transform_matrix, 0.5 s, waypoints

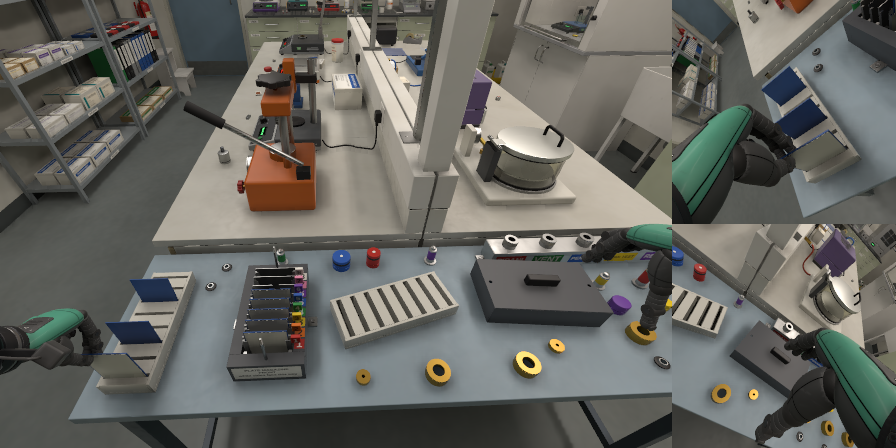R 360 -424 276, 0 1 -100, 100 0 0, 96, tips 15 -12 123, 21 106 124, 4 106 125, -13 107 122, -28 104 102. L 362 407 124, 1 1 -100, -100 -1 -1, 0, tips 15 -40 124, 23 -52 125, 6 -53 125, -10 -40 65, -21 -39 58. Base. Head -2 41. Camera 85 -3 649, 75 -3 -66, -4 -100 0
right matrix: -0.001 1.000 -0.001 0.360 1.000 0.001 0.007 -0.424 0.007 -0.001 -1.000 0.276; gripper: 0.096; thumb: 0.015 -0.012 0.123; index: 0.021 0.106 0.124; middle: 0.004 0.106 0.125; ring: -0.013 0.107 0.122; little: -0.028 0.104 0.102
left matrix: 0.010 -1.000 0.008 0.362 -1.000 -0.010 0.008 0.407 -0.008 -0.009 -1.000 0.124; gripper: 0.000; thumb: 0.015 -0.040 0.124; index: 0.023 -0.052 0.125; middle: 0.006 -0.053 0.125; ring: -0.010 -0.040 0.065; little: -0.021 -0.039 0.058
base: 0.000 0.000 0.000
head: -0.037 0.716

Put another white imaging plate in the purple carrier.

right matrix: -0.001 1.000 -0.001 0.360 1.000 0.001 0.007 -0.425 0.007 -0.001 -1.000 0.276
left matrix: 0.022 -1.000 0.011 0.373 -1.000 -0.022 0.014 0.388 -0.013 -0.012 -1.000 0.239; thumb: 0.018 -0.059 0.116; index: 0.021 -0.042 0.121; middle: 0.006 -0.046 0.121; ring: -0.010 -0.040 0.059; little: -0.021 -0.040 0.055
